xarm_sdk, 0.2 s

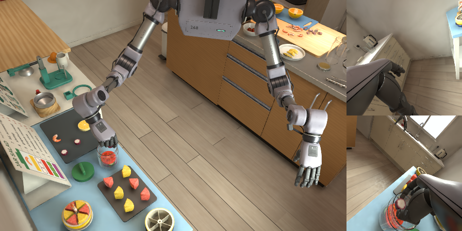R 548 -364 112, 0 0 -100, 50 86 0, 15, tips 15 26 125, 22 66 126, 5 45 63, -12 42 56, -28 40 51. L 592 425 175, 0 0 -100, -100 0 0, 96, tips 15 12 123, 26 -105 124, 5 -106 125, -16 -106 122, -40 -102 103. Base. Camera 1335 -2 1144, -70 -8 -71, -15 99 4
right.set_servo_cartesian([547.6, -363.8, 112.1, 180.0, 0.1, 149.8])
right.set_gripper_position(134)
right.move_thumb(14.8, 25.5, 124.6)
right.move_index(22.2, 66.4, 125.7)
right.move_middle(5.0, 45.0, 62.7)
right.move_ring(-11.7, 42.1, 56.3)
right.move_little(-27.6, 39.5, 51.4)
left.set_servo_cartesian([592.5, 424.6, 174.8, -180.0, 0.0, -90.0])
left.set_gripper_position(850)
left.move_thumb(15.0, 12.0, 123.1)
left.move_index(25.9, -105.4, 124.4)
left.move_middle(5.0, -106.2, 125.3)
left.move_ring(-16.1, -106.3, 121.7)
left.move_little(-39.7, -102.0, 103.2)
base.move(0.0, 0.0, 0.0)

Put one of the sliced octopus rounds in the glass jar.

right.set_servo_cartesian([547.6, -363.8, 112.2, 180.0, 0.1, 149.8])
right.set_gripper_position(151)
right.move_thumb(14.8, 22.6, 124.6)
right.move_index(22.2, 68.6, 125.8)
right.move_middle(5.0, 45.0, 62.6)
right.move_ring(-11.6, 42.1, 56.3)
right.move_little(-27.4, 39.6, 51.4)
base.move(-0.1, 0.0, 0.0)
